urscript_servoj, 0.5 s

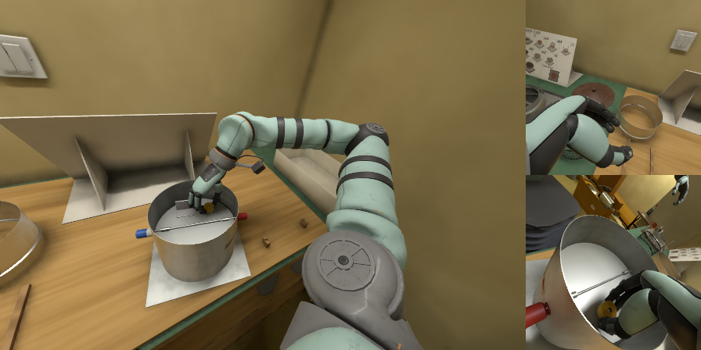R joints 72 101 -56 123 -74 70 116, 404 -268 119, -1 -7 -100, 19 98 -7, 17, tips 11 24 104, 18 55 105, 3 53 105. L joints 56 107 -17 125 124 -62 104, 460 229 283, 10 -74 -66, -93 -30 20, 31, tips 13 -17 104, 18 -61 105, 4 -61 105. Torso joints 182. Base. Head -53 30. Camera 155 -73 464, 41 -70 -59, -79 -60 16
servoj([1.2632, 1.7682, -0.9774, 2.1459, -1.2925, 1.2219, 2.0307]) # right
rq_move(200) # right
set_thumb([0.011, 0.024, 0.104]) # right
set_index([0.018, 0.055, 0.105]) # right
set_middle([0.003, 0.053, 0.105]) # right
servoj([0.9712, 1.8616, -0.2885, 2.1823, 2.1578, -1.0791, 1.8216]) # left
rq_move(155) # left
set_thumb([0.013, -0.017, 0.104]) # left
set_index([0.018, -0.061, 0.105]) # left
set_middle([0.004, -0.061, 0.105]) # left
set_torso([0.182])
set_base([0.000, 0.000, 0.0000])
set_head([-0.9317, 0.5178])

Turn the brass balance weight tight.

servoj([1.2501, 1.8070, -0.9719, 2.1949, -1.3208, 1.1272, 2.2221]) # right
rq_move(164) # right
set_thumb([0.011, 0.017, 0.104]) # right
set_index([0.018, 0.062, 0.105]) # right
set_middle([0.003, 0.061, 0.105]) # right
servoj([0.9713, 1.8615, -0.2889, 2.1823, 2.1569, -1.0793, 1.8221]) # left
rq_move(156) # left
set_thumb([0.012, -0.017, 0.104]) # left
set_index([0.018, -0.062, 0.105]) # left
set_base([0.000, 0.000, -0.0004])
set_head([-0.9301, 0.5180])
